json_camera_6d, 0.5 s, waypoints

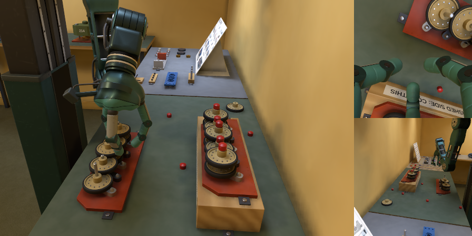R -117 53 600, -3 89 45, 19 -44 88, 32, tips 0 -25 153, 21 12 153, -21 12 153. Base. Camera 500, 2 -89 -46
{"arm": {"position": [-0.117, 0.053, 0.600], "rotation": [-0.981, -0.110, 0.160, 0.192, -0.438, 0.878], "gripper": 0.032, "thumb": [0.000, -0.025, 0.153], "index": [0.021, 0.012, 0.153], "middle": [-0.021, 0.012, 0.153]}, "base": [0.000, 0.000, 0.000]}

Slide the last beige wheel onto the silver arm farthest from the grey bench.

{"arm": {"position": [0.039, -0.016, 0.703], "rotation": [-0.940, 0.137, -0.312, -0.340, -0.439, 0.832], "gripper": 0.033, "thumb": [0.000, -0.025, 0.153], "index": [0.021, 0.013, 0.153], "middle": [-0.021, 0.012, 0.153]}, "base": [0.000, 0.000, 0.000]}
